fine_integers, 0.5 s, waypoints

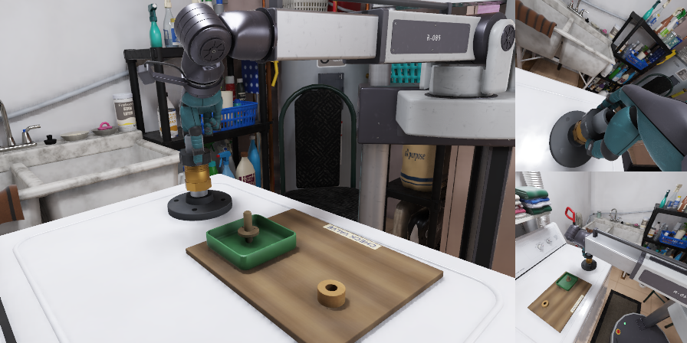R 438 -536 110, 2 -1 -100, -89 -45 -1, 52, tips 15 13 122, 24 80 123, 6 79 122, -8 28 65, -17 31 56. Camera 1085 -270 287, -93 -21 -30, -21 98 -4
43833,-53550,10999,-26727,16476,-288,5196,1477,1258,12233,2367,7990,12318,634,7918,12239,-799,2839,6496,-1655,3141,5644

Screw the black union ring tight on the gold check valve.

43779,-53547,10997,-24981,19054,-206,3739,1636,3075,11919,2270,7188,12289,630,7146,12085,-807,2835,6276,-1611,3153,5726
